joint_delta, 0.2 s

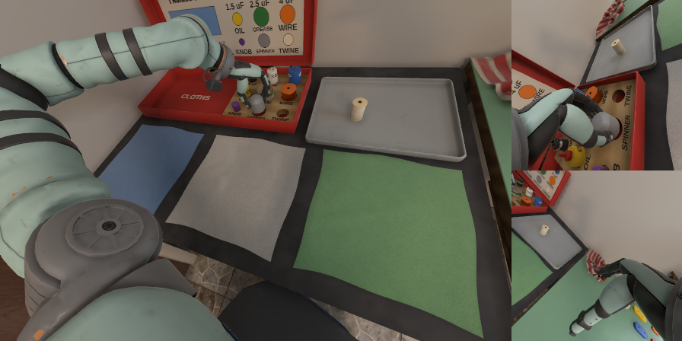R joints 146 92 -86 121 -104 92 -162, 477 -203 272, 0 0 -100, 96 29 0, 81, tips 13 -10 103, 18 89 104, 3 90 105. L joints 63 107 -47 115 113 -50 18, 532 357 60, 0 0 -100, -90 43 0, 31, tips 13 -16 104, 18 -59 105, 3 -59 105. Torso joints 103. Base. Head 38 42. Camera 226 52 384, 33 46 -83, 58 -79 -20

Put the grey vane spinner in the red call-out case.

L498498498499496503499485t501483496i499511497m500506498 B500500500 E501499
